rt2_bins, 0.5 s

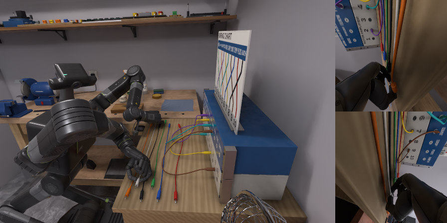R 440 -216 6, 0 -81 -59, 100 0 0, 1, tips 18 35 107, 18 57 109, 7 45 62, -10 44 55, -22 42 50. L 441 275 4, 0 80 -59, -100 0 -1, 1, tips 18 -35 106, 18 -57 108, 6 -46 62, -10 -43 55, -22 -42 50. Base. Camera 612 -694 513, -9 91 -41, 100 8 -4

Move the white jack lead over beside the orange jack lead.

0 128 128 127 128 128 128 254 128 127 129 128 129 129 128 128 128 128 128 129 128 128 128 128 128 127 128 128 128 254 128 125 125 129 132 126 128 128 129 128 128 128 128 129 128 128 128 128
